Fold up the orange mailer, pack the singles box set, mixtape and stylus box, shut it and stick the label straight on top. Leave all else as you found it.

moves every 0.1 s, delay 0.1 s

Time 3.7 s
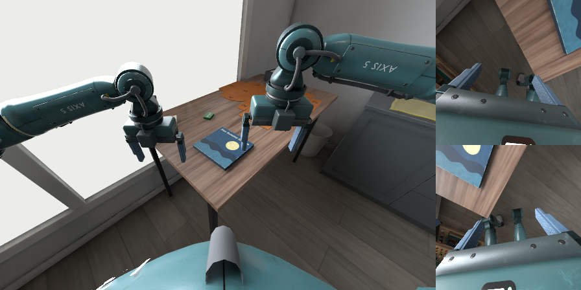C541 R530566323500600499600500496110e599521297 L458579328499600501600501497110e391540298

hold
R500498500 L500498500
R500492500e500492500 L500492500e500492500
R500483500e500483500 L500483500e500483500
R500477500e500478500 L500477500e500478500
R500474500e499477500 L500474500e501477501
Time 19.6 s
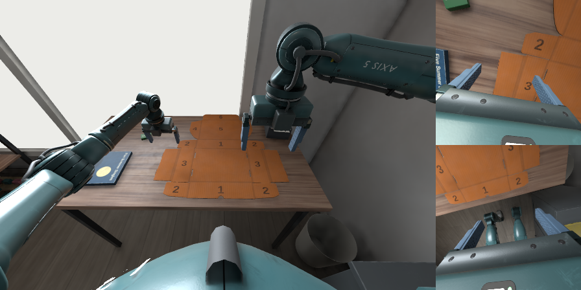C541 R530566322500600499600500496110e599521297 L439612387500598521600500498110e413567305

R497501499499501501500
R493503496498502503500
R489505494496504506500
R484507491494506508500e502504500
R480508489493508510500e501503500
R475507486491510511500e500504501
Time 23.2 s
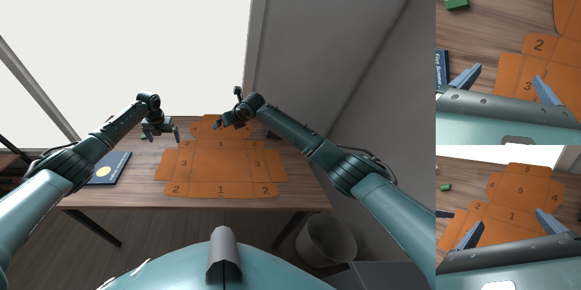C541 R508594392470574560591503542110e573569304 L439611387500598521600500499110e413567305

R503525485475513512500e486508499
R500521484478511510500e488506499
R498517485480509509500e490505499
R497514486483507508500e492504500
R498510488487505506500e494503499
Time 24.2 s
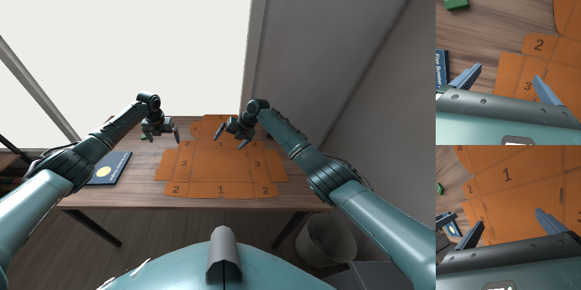C541 R508611380457589518590544499110e564574303 L439612387500598521600500499110e413567305

hold
R500503500500500500460 L500502500500500500460
R499506500500500500460 L500505500500500500460
R498509500500500500460 L500508500500500500460
R497511500500500500460 L500509500500500500460
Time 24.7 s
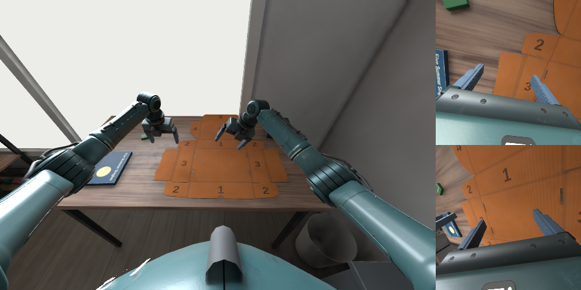C541 R508611380457589518590544499101e564574303 L439612387500598521600500499100e413567305

R497512500500500500460 L500509500500500500460
R497512500500500500460 L500510500500500500460
R497512500500500500460 L500510500500500500460
R497512500500500500460 L500509500500500500460
R498509500500500500460 L500507500500500500460
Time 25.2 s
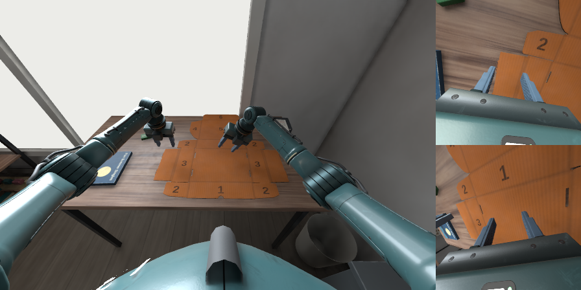C541 R506618380457589518590544498051e561576302 L439618387500598521600500499051e414569305

R499506500501500500460 L500506500500500500460
R499503500501500500467 L500503500500500500467
R500501500500500500500
R500500500
L500500500
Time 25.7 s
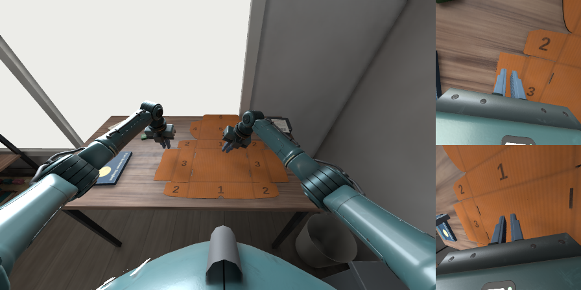C541 R506621380457588518590544499006e561577302 L439620387500598521600500499006e415570305

R500501500
R503510500
R506520501
R507526501
R505527500
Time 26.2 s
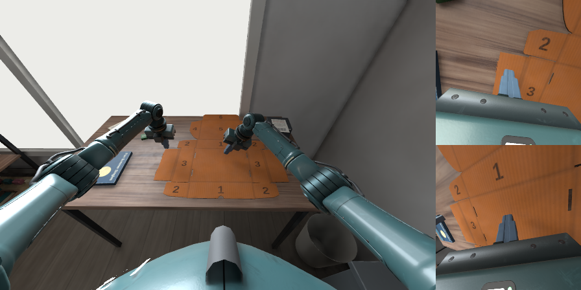C541 R507626380457588518590544499000e560578301 L439620387500598521600500499000e415570305

R503521494500501500500
R501512488 L500501500
R501510478 L502505501
R501510470 L504510503
R501509467 L506519504
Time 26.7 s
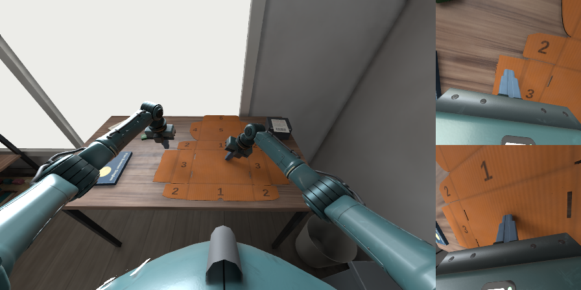C541 R508632377456588520589545499000e563584298 L439621388500598521600500499000e415570305

R501509468 L507526505
R501509475 L506524504500501500500
R501509483 L503517503
L500510501
L500505501
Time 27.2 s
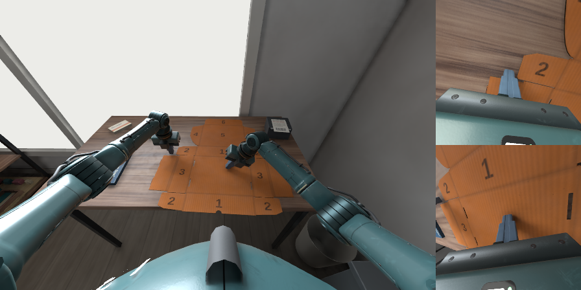C541 R508633365456588520589545499000e571591290 L442632390500598521600500498000e422572306

R501509497
hold
hold
R501510497 L503502505500502500500
L506501509500503499500
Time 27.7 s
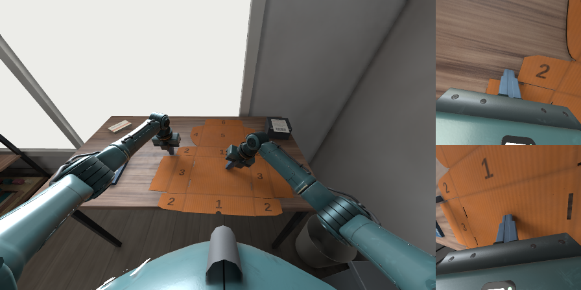C541 R508633365456588520589545499000e571591290 L442633390500598521600500497000e422572306

R501512497 L509501511500503499500
R501513497 L510501509500502500500
L510499506
R501514497 L508497504
L509493503501501499500
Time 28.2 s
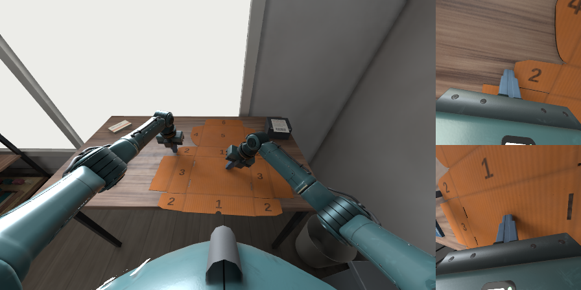C541 R508633365456588520589545499000e571591290 L446633394501598520600500494000e430569310

L508489502
L508487501500500495500
L509486501499500490500
L511486501499500485500
L514486500499500482500
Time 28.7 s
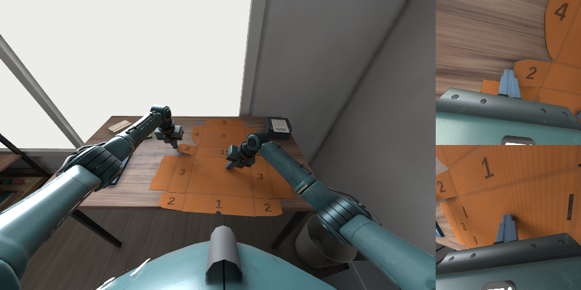C541 R509633365456588519589545499000e571591290 L447627394507598520600495494000e428568310

L518487500499501481500
L522489499499501481500
L530492499499500483500
L534495499498500488500e505501500
L531493499
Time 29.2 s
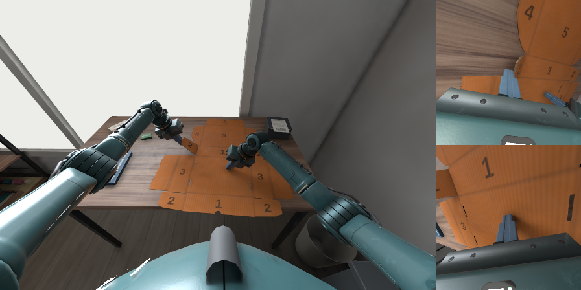C541 R509633365456588519589545499000e571591290 L458619393539590518592462493000e425568309

L529495499500500500500
L529498499500500502500
L528502499500500503500
L525505500500500503500
R499513497 L523509500501500503500
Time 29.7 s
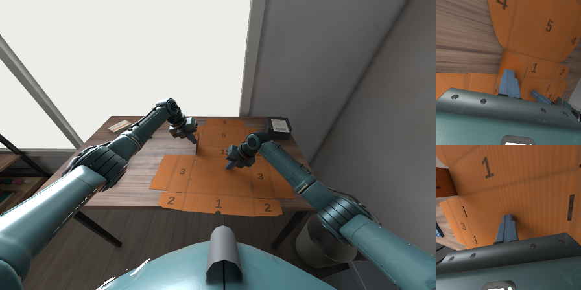C541 R509632365456588519589545499000e571591290 L474617392538591518593463494000e431568310

R499508497499500498500 L521513500501500505500
R500500498499500496500 L519516500500500508500
R505482500499501494500e504489509 L515518500500500511500
R513466504500501492500 L512520500501500513500
R527464511500501491500 L508519500502500512500
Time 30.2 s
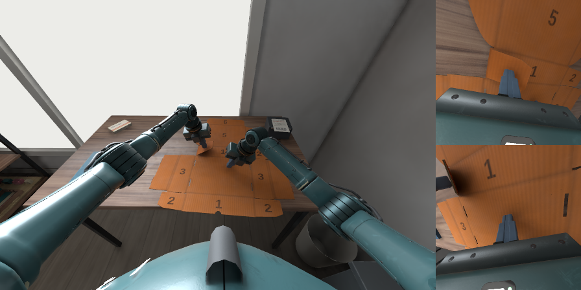C541 R509629364461590519592540498000e572589291 L484624391527595518596474493000e442567311

R539474515500501490500 L505516500501500510500
R545484518500501490500 L502510500500500506500
R548488519500501490500 L503502499
R550491519500501490500 L507491494500500498500
R549492519500501490500 L514480488499500494500
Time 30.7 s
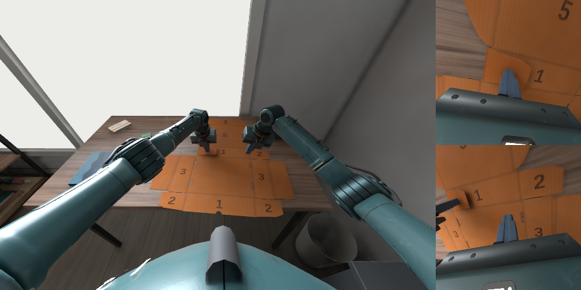C541 R530616372479596520597523496000e578579297 L487630391512597520599489493000e454563311

R546495518500501490500 L519479478498500492500
R544499516501501490500 L522484469498500491500
R542509514501501491500 L522493462498500490500
R540518512500501493500 L523500456498501490500e474528483
R530518509500501495500 L520513459498501490500
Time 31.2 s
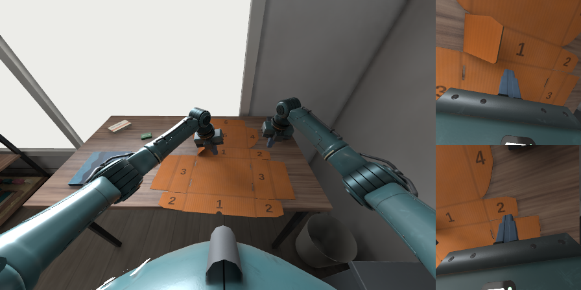C541 R558617382498598521600503494000e582571300 L498621375528594518596473493000e439576307

R519514506 L516526465498500489500
R508508503 L509530477498500490500
L503527488498501492500
L501518495499501495500
R500501500 L500514496
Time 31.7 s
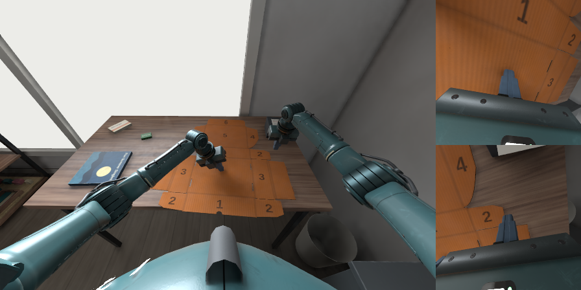C541 R565621384501598521600500493000e582571300 L503631363544588516590456493000e431589297

L500515496498500500500
hold
hold
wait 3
R500502502
hold
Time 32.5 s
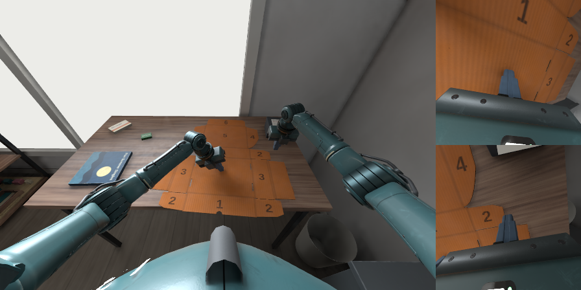C541 R565621384501598521600500493000e582571300 L503631363546587516589455493000e430589296

hold
R501511500
R501522500500501500500
R501528500
R500526501500501500500
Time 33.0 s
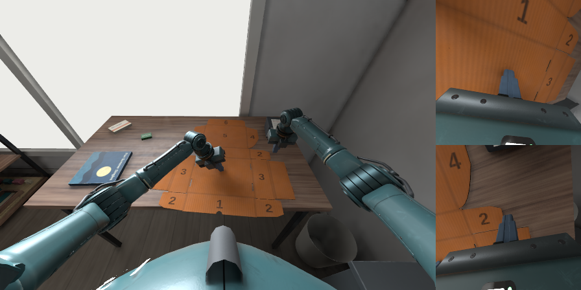C541 R565627385501598521600500492000e581572300 L503631363546587516589455493000e430589296

R498519501
R495509501500501500500
R494501501
R493499501
R495493502
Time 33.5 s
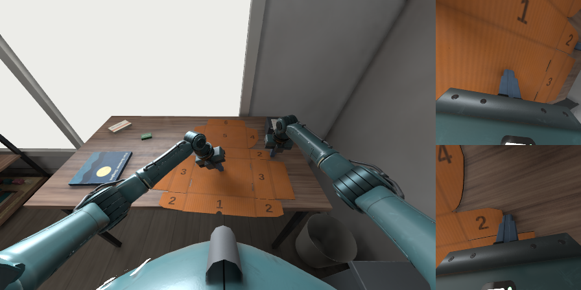C541 R564633385502598521600500491000e578574300 L503631363546587516589455493000e430589296

R495488502500500502500
R494485502501500507500
R492485502501499512500 L501516496
R490486502501499516500e511498497
R487487503502500518500
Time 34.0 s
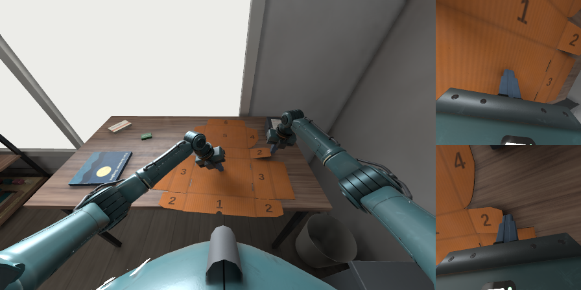C541 R563626385492597522599511491000e581574300 L503631363546587516589455493000e430589297

R482487503502500519500
R476489503502500519500
R468492503501499515500
R466494504500500509500
R470493505500500503500
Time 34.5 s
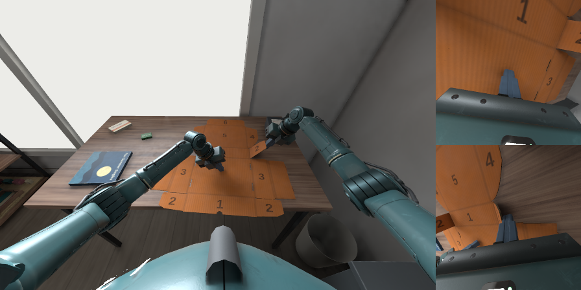C541 R552620386464590524592539492000e583575298 L503631363546587516589455493000e430589297

R470496504500500499500
R472500504500500497500
R472505504500500497500
R476507503500500497500
R477510503499500497500
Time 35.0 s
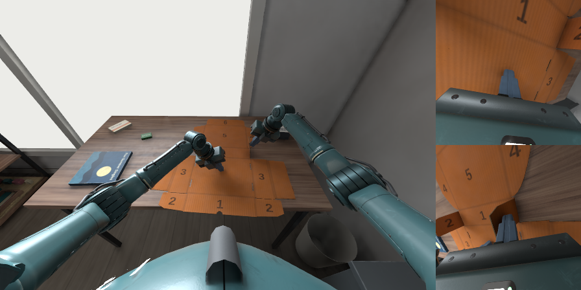C541 R538618387466591524593537492000e575574301 L503631363546588516589455493000e430589297

R480515503499500494500
R482518502499500491500
R485521502499500488500
R489522502498500487500
R493520501499500488500
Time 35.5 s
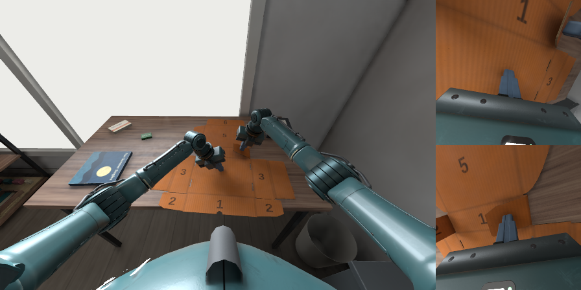C541 R526627388481596523597521491000e563572305 L503631363546588516589455493000e430589297

R497515501499500491500
R499507501
R499499501500500499500
R499480501
R499460500
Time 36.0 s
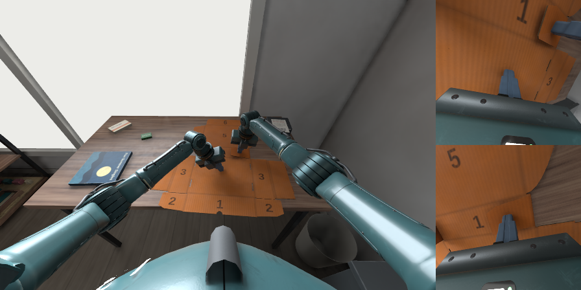C541 R524629388492597522599510491000e555570306 L503631363546588516589455493000e430589297

R503449494e524490503
R509449486
R519464474
R527479463501500501500
R531491456503499501500
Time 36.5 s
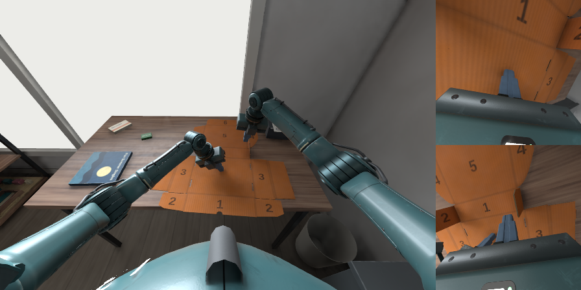C541 R530606379492597523599510491000e569568306 L503631363546587516589455493000e431589297

R529497452505499502500
R519503447507499502500
R507507443509498502500
R496510442509498502500e533517459
R488513441509498502500
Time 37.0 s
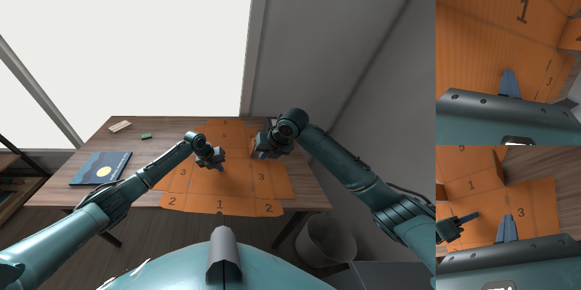C541 R539605350488592537599514496000e595581286 L503631363546588516589455493000e430589297

R482515441509498502500
R479516442509498502500
R476520447509498502500
R472525451509498502500
R467529457509498502500
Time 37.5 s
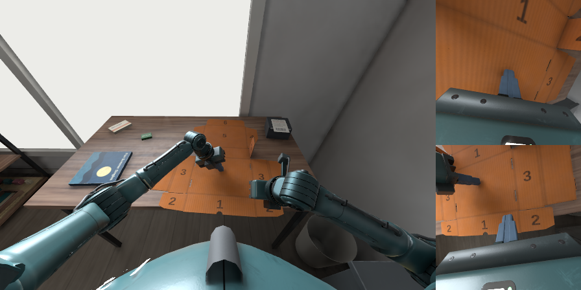C541 R528614319484584552598518502000e603590267 L503631363546588516589455493000e430589297

R464533463509498502500
R468529472507498502500
R477522481504499501500e486514488
R487513490
hold
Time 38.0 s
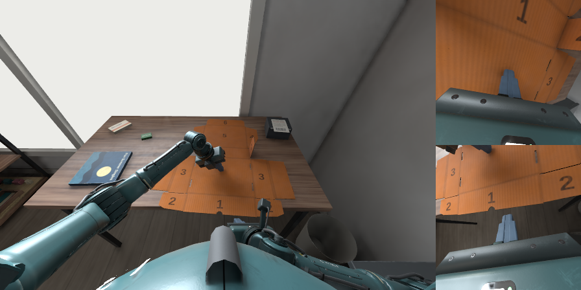C541 R512627302480576562598521507000e595602254 L503631363546588516589455493000e430589297

hold
hold
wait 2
R501501502
hold
hold
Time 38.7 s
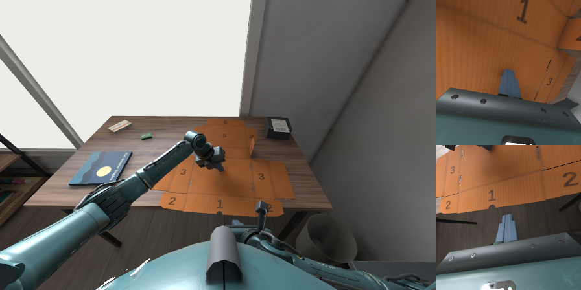C541 R511628302480576561598521507000e594603253 L503631363546588516589455493000e430589297

R500502501
R501508502
R501516504500499500500
R502523509
R502527514
R503522521
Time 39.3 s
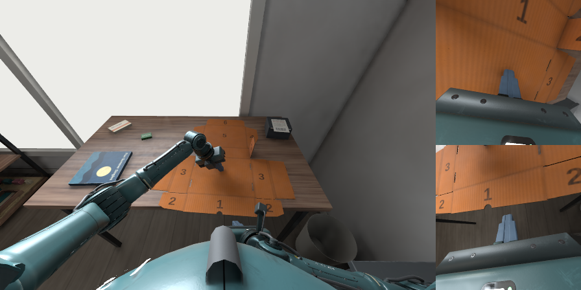C541 R512634304479576562598520508000e595602252 L503631363546588516589455493000e430589297

R502513524
R502501518
R501492509e502496510
R501486506
R501483507499500500500
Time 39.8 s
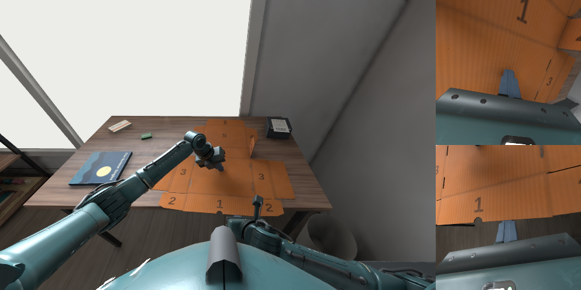C541 R513639312479576561598521508000e595601256 L503631363546588516589455493000e430589297

R501482510
R501482512
R501481516500500500500
R502481520499500500500
R502483523
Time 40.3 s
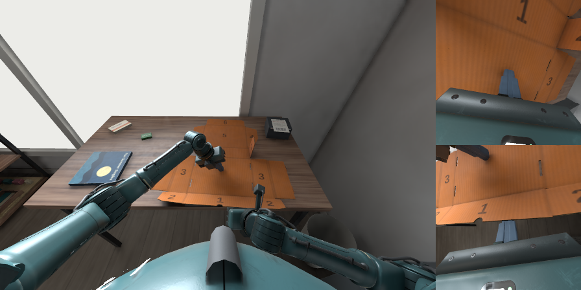C541 R513630316479577560598521508000e595600261 L503631363546588516589455493000e430589297

R502487522499501500500
R502491522498501501500
R502493524499500501500
R502496522497500500500
R502498522494500500500e497492517
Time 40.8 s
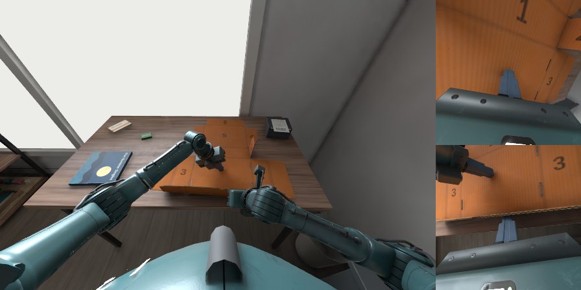C541 R514623325478579557597521507000e593597268 L503631363546587516589455493000e430589297

R502502522491500501500
R503505520489501501500
R502509518487501501500
R502511517486500501500
R502512515485500501500
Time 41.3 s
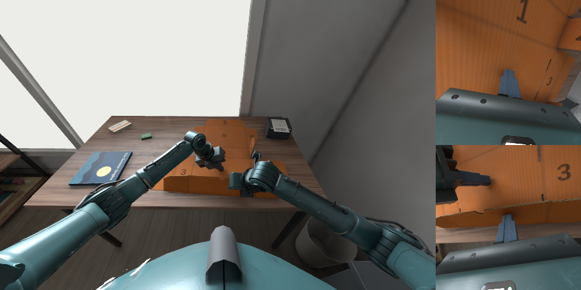C541 R514625335478588541597524503000e590594277 L503631363546587516589455493000e430589297

R502514514485500501500
R502517514487501501500
R502519511489501501500
R501518509494501500500
R501518508
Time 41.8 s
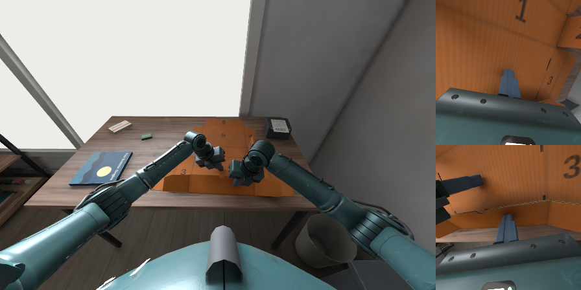C541 R515627339475595517596526497000e585592284 L503631365546587518589455493000e430589297

hold
hold
L501516494
hold
hold
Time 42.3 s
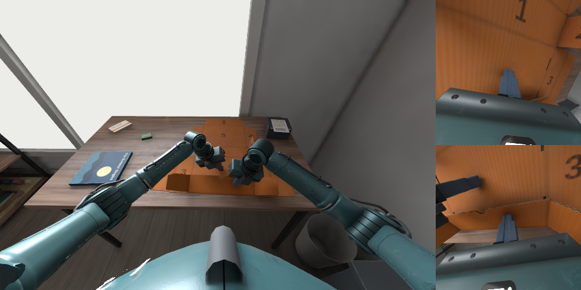C541 R515628340475595516596526496000e584592284 L503631364546587517589455493000e430589297

hold
hold
hold
hold
hold
